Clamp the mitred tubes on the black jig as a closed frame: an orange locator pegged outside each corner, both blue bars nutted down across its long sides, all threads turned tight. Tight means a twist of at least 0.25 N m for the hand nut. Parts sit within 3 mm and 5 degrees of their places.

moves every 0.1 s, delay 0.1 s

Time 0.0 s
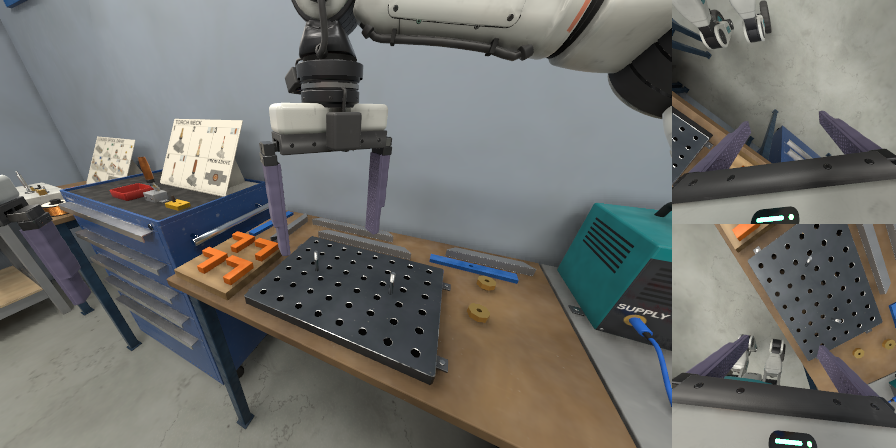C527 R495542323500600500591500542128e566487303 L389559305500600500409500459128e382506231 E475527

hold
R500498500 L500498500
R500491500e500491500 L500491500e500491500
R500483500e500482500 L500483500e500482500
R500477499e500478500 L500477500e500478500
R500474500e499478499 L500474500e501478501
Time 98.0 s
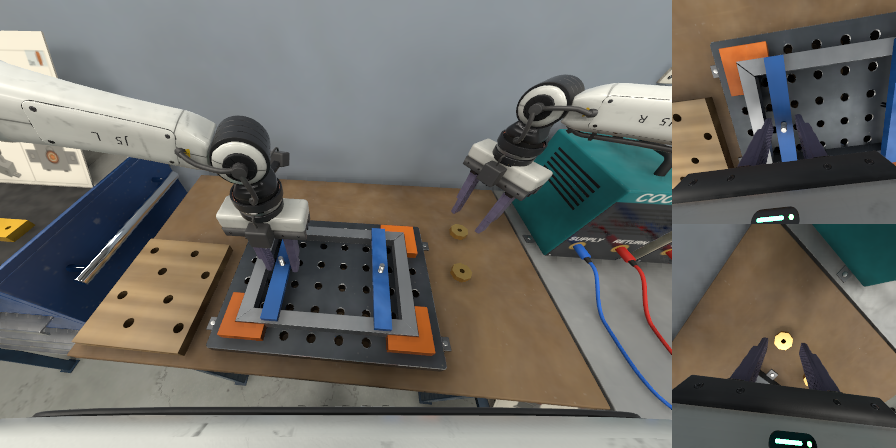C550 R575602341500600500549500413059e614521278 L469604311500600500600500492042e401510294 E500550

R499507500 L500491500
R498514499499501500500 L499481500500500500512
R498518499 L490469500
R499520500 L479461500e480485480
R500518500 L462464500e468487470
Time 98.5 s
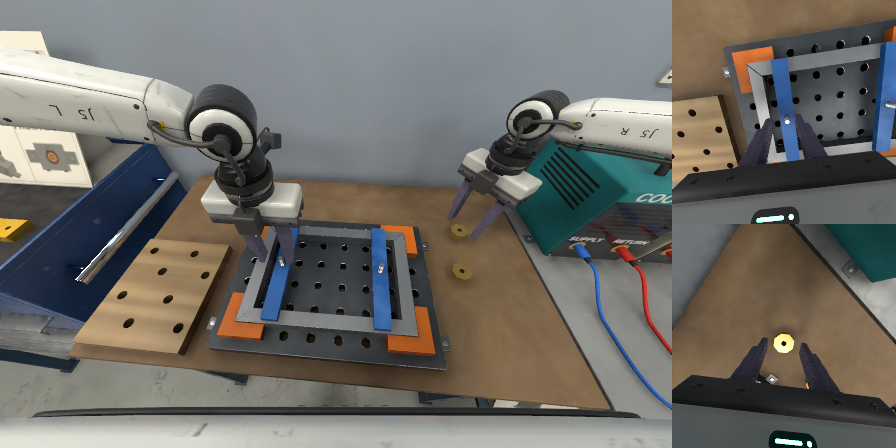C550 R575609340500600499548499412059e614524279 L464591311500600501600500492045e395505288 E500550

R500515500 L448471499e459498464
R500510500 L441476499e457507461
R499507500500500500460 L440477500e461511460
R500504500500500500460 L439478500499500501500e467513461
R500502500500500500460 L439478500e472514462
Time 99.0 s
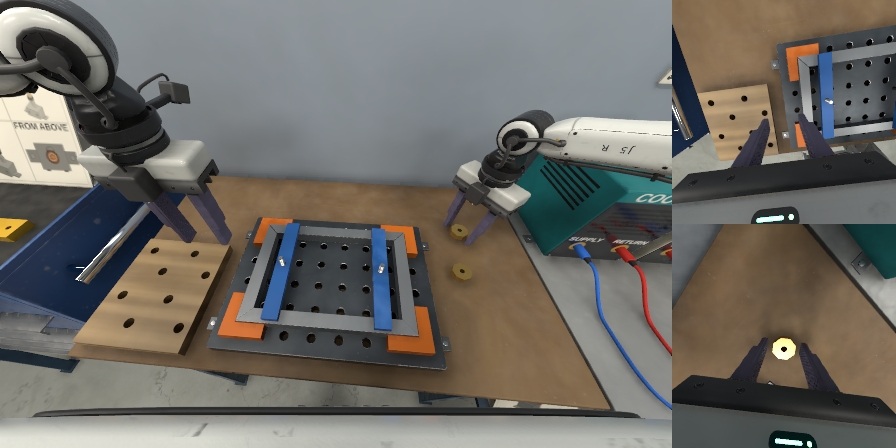C550 R575615340500600499548499412059e613526280 L434577311501600501600499492054e373509266 E500550

L441479500499500501500
R500500500500500500460 L446481500
R500499500500500500490 L460485501
R500499500500500500490 L474491501
R500499501501500500490 L487496501
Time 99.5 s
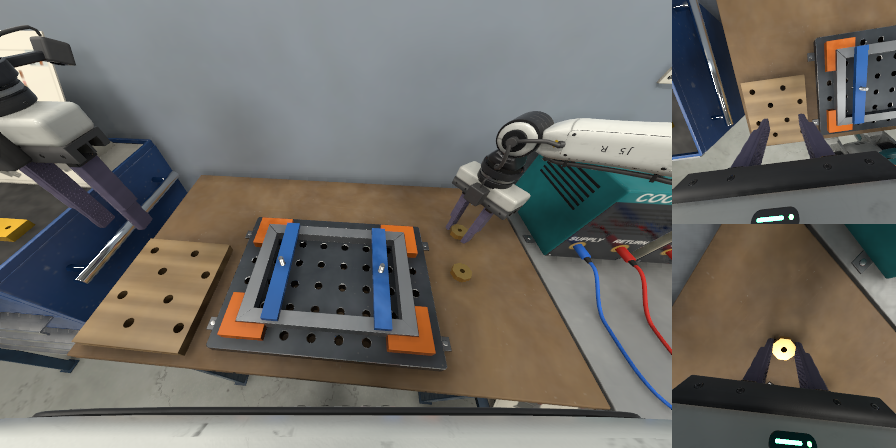C550 R575615340500600499548499412039e613526280 L410568311501600500600499492054e364516253 E500550

hold
R500500500500500500500
L500500500
hold
hold
R500491500
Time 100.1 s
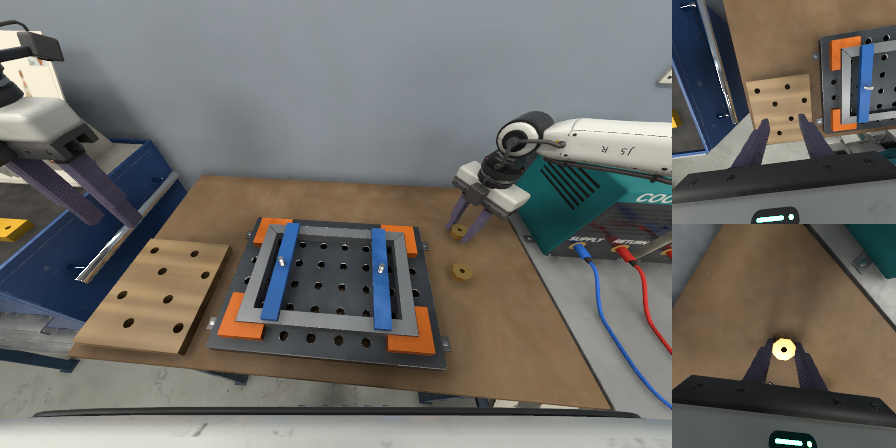C550 R575615340500600500548500412039e613526280 L409567311500600500600500492054e364516253 E500550

R500480500
R499466500
R495458498500498500500
R480459494500495500500e495482501
R465467490499492500500e489480506
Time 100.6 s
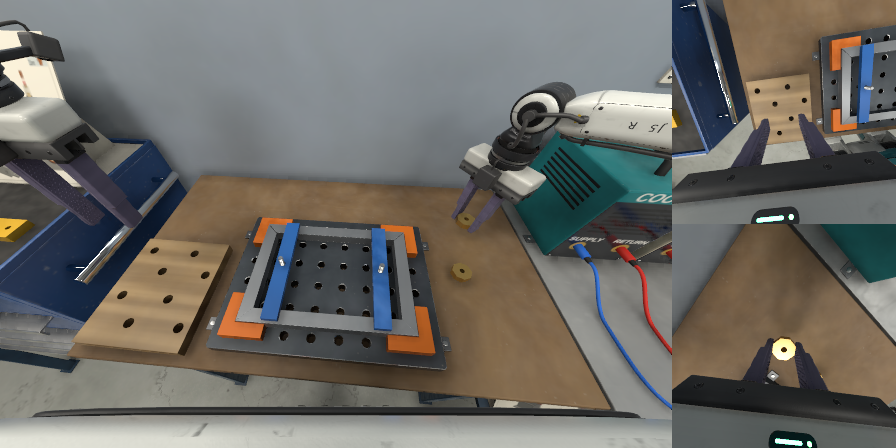C550 R573600340500600500550500413039e613520278 L409567311500600500600500492054e364515253 E500550

R451480486499489500500
R442491484500487500500
R439497483500486500500
R439497483500485500500
R439497483500484501500e467492521
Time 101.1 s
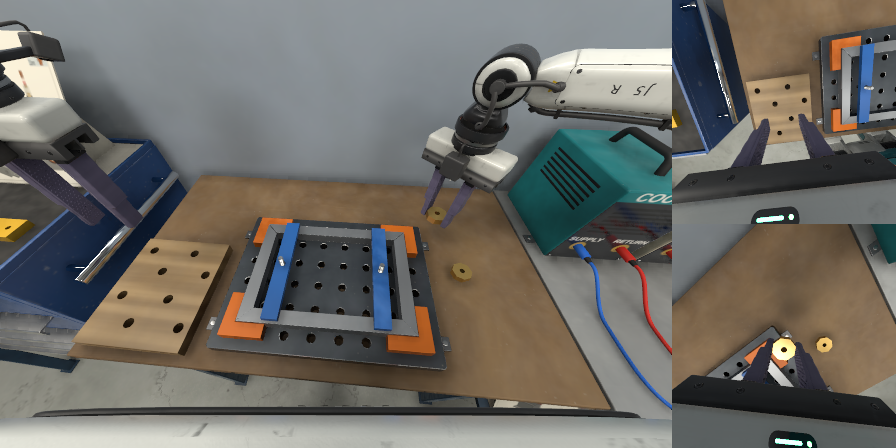C550 R544592332501600500569499427039e601514288 L409567311500600500600500492054e364515253 E500550

R439496483500484501500e463493521
R439496483500484501500e459494520
R439497483500483501500e456494518
R439497483500484501500
R439496483500485501500
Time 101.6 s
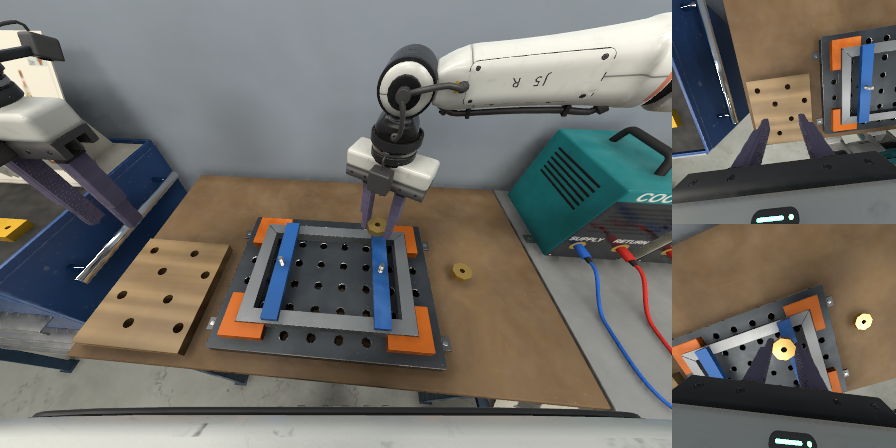C550 R511590323501600500588499452039e577510299 L409567311500600500600500492054e364515253 E500550

R440496483500485500500
R440496483500486500500
R442497484500488501500
R447497485500490501500
R461498489501493501500e465498496
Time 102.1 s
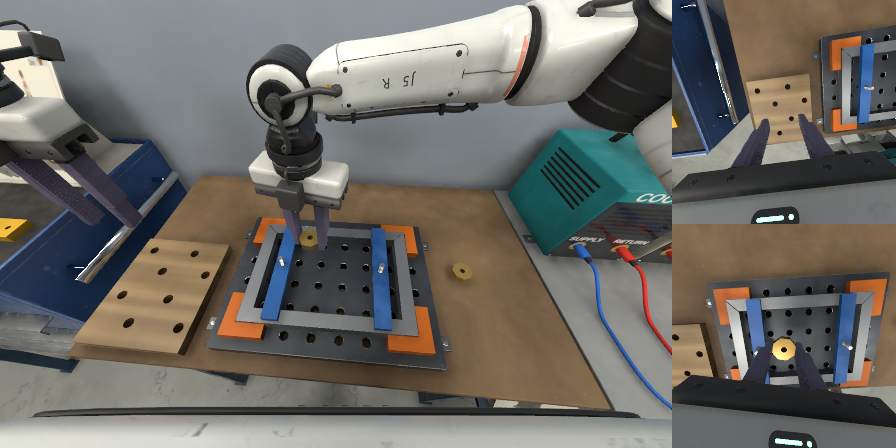C550 R478589314501600500597499476039e549512302 L409567311500600500600500492054e364515253 E500550

R476499493501496501500
R490499498
R497499500
hold
hold
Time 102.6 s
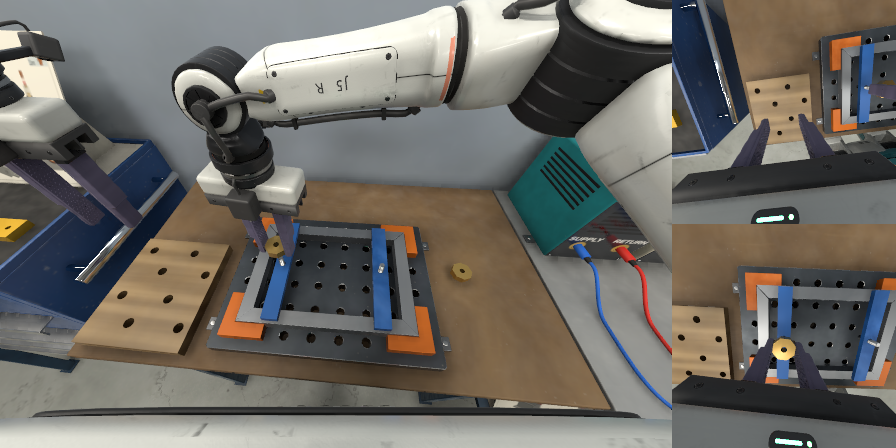C550 R469588311500600500598500481039e543511301 L409567311500600500600500492054e364515253 E500550

R501503499
R501508499
R500510500
R500509500
R500506500
